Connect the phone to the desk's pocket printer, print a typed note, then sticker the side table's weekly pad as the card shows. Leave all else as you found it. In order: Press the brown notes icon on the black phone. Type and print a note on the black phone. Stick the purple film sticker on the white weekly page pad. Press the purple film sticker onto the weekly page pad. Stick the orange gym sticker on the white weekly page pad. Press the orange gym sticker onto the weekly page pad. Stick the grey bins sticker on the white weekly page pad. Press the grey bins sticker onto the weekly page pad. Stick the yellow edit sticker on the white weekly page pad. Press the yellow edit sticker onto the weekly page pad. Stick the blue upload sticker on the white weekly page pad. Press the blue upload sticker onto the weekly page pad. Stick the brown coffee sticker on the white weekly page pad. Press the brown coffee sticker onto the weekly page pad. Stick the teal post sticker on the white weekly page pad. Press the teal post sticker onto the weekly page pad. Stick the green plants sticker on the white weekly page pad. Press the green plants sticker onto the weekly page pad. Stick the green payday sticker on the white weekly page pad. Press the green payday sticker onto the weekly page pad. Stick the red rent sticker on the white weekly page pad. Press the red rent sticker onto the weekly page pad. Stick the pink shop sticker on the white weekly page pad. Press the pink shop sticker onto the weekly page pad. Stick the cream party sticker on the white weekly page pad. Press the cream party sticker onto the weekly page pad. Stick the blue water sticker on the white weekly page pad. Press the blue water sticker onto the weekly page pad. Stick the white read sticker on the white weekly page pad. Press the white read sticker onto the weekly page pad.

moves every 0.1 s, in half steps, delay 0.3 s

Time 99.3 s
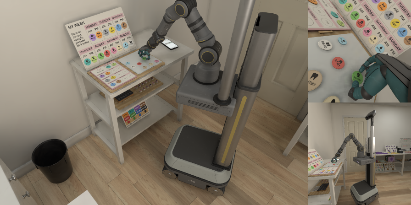C543 R478714585500600500422500562015t514519591i514556592m506537554e535607533

R377500425500534500500
R377502425500534500500
R377506425500534500500e438566466
R386506429501530502500
R404508440501526502500
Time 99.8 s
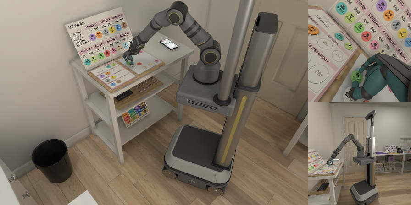C543 R454713570500600500438500578015t514519591i515556591m506537554e525612524

R431506455501518502500
hold
R485500490
Rt499501499i500497499
Rt499500499i500498499m500500501
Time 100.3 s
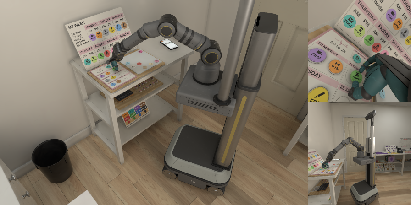C543 R434714557500600500454500589015t514519591i515556591m506537554e514625519

hold
Rm500500502
Rt500502500i500497499
hold
hold
